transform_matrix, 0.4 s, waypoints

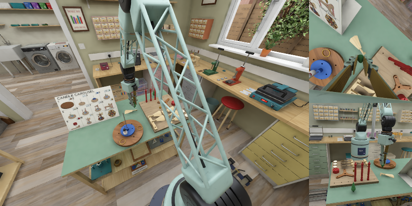R 799 39 131, 2 -1 -100, 50 -87 2, 23. Base. Camera 56 174 758, 69 -32 -65, -42 -91 0
matrix: 0.866 0.500 0.024 0.799 0.500 -0.866 -0.013 0.039 0.014 0.023 -1.000 0.131; gripper: 0.023
base: 0.000 0.000 0.000

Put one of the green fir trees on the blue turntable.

matrix: 0.866 0.500 0.003 0.717 0.500 -0.866 -0.002 0.117 0.001 0.004 -1.000 0.136; gripper: 0.014
